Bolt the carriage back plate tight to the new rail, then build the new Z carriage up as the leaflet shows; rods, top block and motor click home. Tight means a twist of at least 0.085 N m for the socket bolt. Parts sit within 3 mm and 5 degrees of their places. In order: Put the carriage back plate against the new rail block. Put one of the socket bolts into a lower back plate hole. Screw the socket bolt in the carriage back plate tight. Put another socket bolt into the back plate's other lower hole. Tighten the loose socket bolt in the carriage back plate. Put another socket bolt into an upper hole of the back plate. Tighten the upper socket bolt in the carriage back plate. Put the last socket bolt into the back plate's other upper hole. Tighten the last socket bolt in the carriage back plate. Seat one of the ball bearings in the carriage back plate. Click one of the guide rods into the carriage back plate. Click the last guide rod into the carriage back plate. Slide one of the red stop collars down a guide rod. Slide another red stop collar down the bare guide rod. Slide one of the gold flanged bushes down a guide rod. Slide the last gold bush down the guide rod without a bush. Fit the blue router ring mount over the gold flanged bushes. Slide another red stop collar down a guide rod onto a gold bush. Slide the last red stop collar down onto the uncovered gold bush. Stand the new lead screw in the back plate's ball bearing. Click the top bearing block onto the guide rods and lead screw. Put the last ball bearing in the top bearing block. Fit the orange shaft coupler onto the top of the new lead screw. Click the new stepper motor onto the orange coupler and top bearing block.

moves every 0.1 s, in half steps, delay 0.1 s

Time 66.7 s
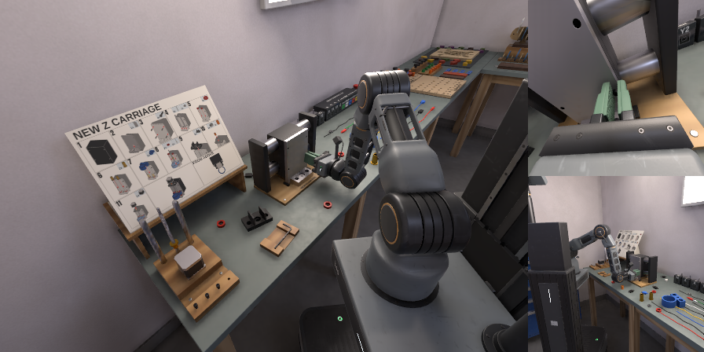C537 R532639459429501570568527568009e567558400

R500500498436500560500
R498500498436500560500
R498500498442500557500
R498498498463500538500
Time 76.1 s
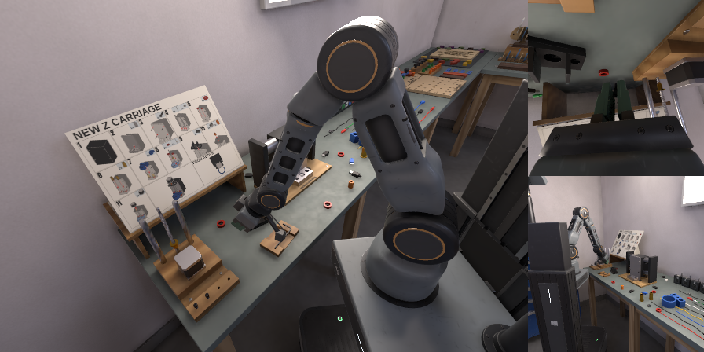C537 R471640377443579522459495409009e533524348

R516496536485530521500
R518496536485528521500
R518496538485528521500
R518496538485528521500
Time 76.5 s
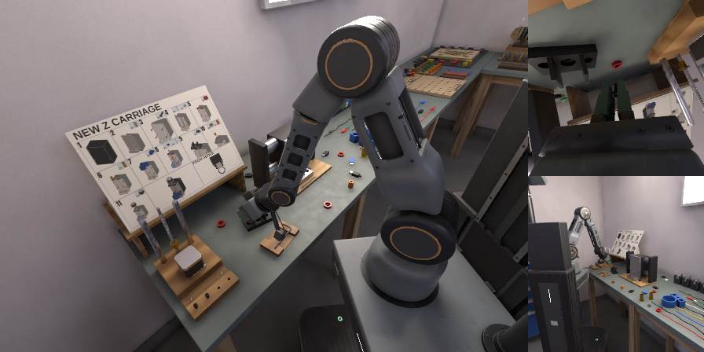C537 R476639386436571528441477423009e535525353

R520496537485528522500
R520496537483528523500
R520496537483528523500
R520496535483526523500
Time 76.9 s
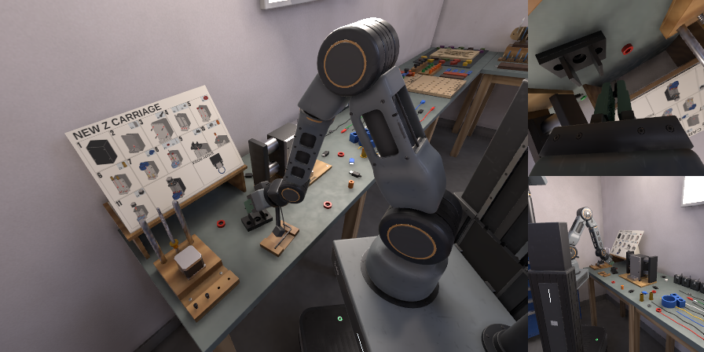C537 R479638392431565533433460438009e536526357

R524496535484526525500
R524496537484526525500
R524496537484524525500
R524496537484524525500
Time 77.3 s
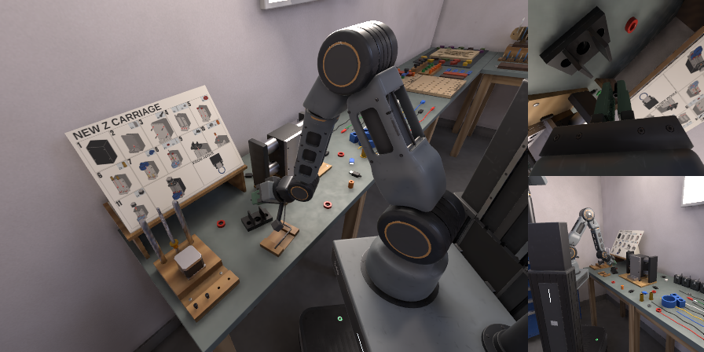C537 R484637400427557539431441457009e537528362

R526498537484524525500
R526498535484524525500
R527498534484522527500
R527500534482522529500
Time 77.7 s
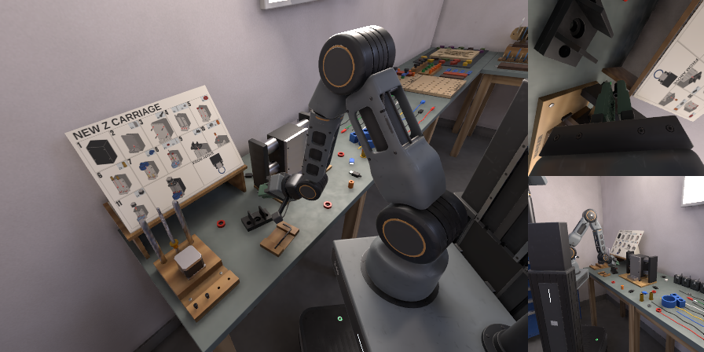C537 R489637408425548546438425477009e539530368

R530500536482522529500
R529500534482520527500
R531500532484520527500
R531504532484520529500
